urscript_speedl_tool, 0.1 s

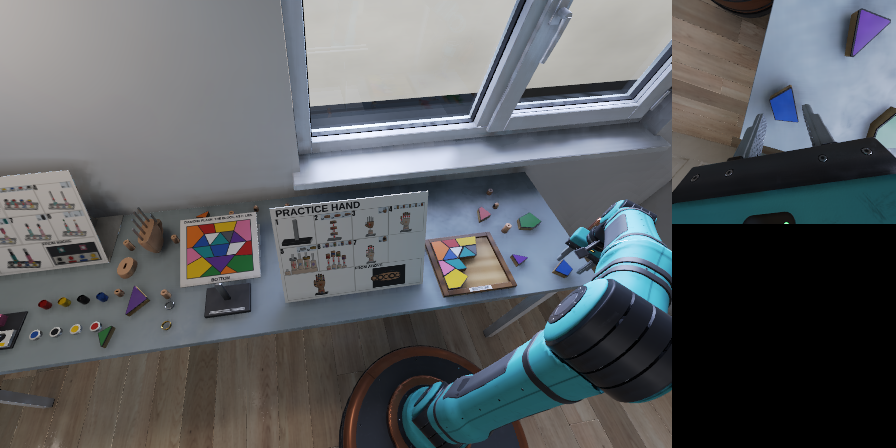R 726 849 455, 0 100 0, -67 0 74, 50. Camera 898, 1 82 58, 100 -1 0

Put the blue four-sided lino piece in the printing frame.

speedl(in_tool([0.001, 0.003, 0.062, 0.01, 0.03, 0.09]), a=5)
rq_move(138)
